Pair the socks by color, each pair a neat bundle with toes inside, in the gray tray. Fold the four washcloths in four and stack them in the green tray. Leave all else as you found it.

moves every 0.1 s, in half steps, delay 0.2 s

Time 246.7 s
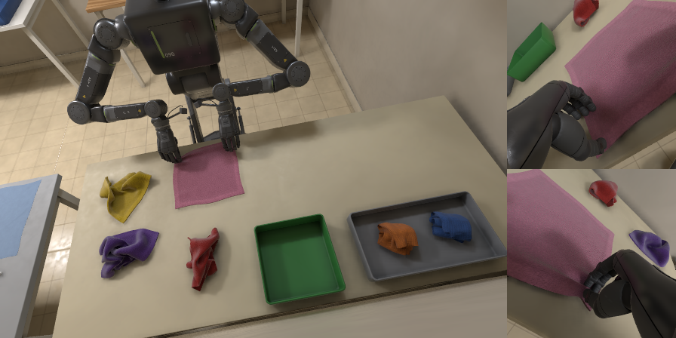C560 R393720396502600491521491403000t517545621i521561626m504558625r487552622l472554609e307673428 L448718409501600496489504599045t514483625i521424625m504423625r488423622l472421609e522670454

L500506500
L500506500
L500508500
Lt501498500i500502501m500503500r500503500l500502500
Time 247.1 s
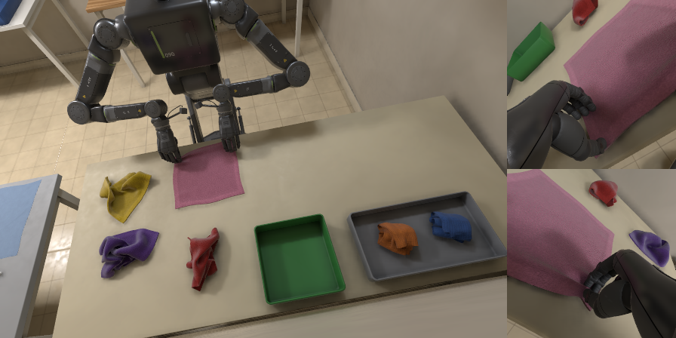C560 R393720396502600491521491403000t517545621i521561626m504558625r487552621l472554609e307673428 L448719409500600496489504599045t514483625i521424625m504423625r488423622l472421609e522671454

L501506498t502492499i500503500r500506500l500506500
L503506495t502481497i500508499m500505499
L502504493t503470492i500514497m500508498r500504500l500504500
L502504493t503470490i500516496m500509497r500504500l500504500
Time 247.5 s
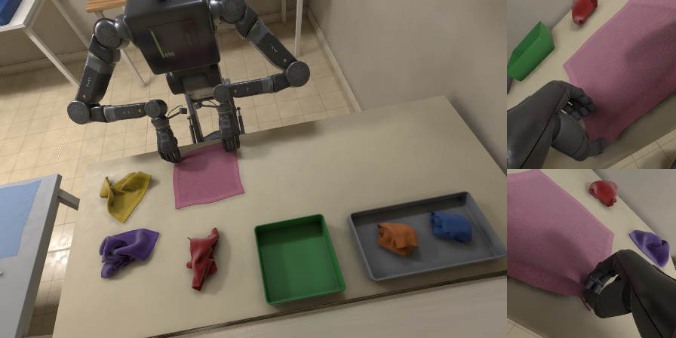C560 R393720396502600491521491403000t517545621i521561626m504558625r487552621l472554609e307673428 L448719409500600497489503599042t514482624i521425626m504425625r488426622l472423609e522671454

Lt502481493i500513497m500509498r500505500l500505500
L501502496t501492497i500509498m500507499r500506500l500506500
L501502496t501495498i500508498m500504500r500505500l500505500
L500504494t501493498i500509498m501504500r500505500l500505500
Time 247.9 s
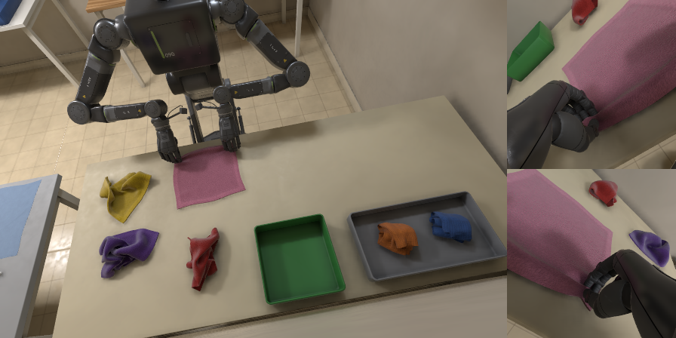C560 R393720396502600491521491403000t517545621i521561626m504558625r487552621l472554609e307673428 L448720408500600496489504599004t517454618i521437623m504435623r488432622l472430609e522671454

L500504494498500500500t500494498i499508498
L500504494t501488495i499511497m500505499r500503500l501503500
Lt501486494i499512496m500505499r500503500l501502500
L503504495t501485493i500513496m500505499l500502500
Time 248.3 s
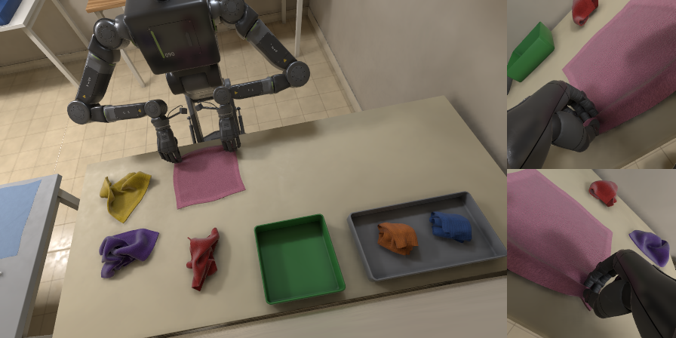C560 R393719396502600491521491403000t517545621i521561626m504558625r487552621l472554609e307673428 L448720408500600496489504599002t517455619i521439624m504438623r488437622l472436610e522671454

Ri499479492 L502506493t502484493m500505499
L502506493i499514495m500506498r500501500l500502500
L502504493t501483492i499515495r500502500
L502504493m501506498l500502500
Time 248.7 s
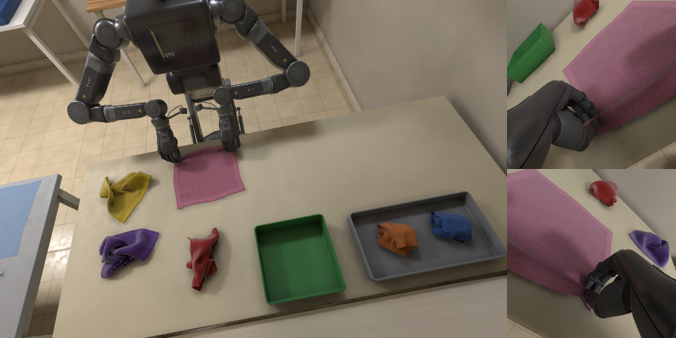C560 R393719396502600491521491403000t517545621i520561626m504558625r487552621l472554609e307673428 L448720407500600495489505599001t517455620i521439624m504440623r488441622l472438609e522671454

L502506493t502483492
L502506493t502482491m500506498
L503504495i499516494r500501500
Lm500506498l500501500
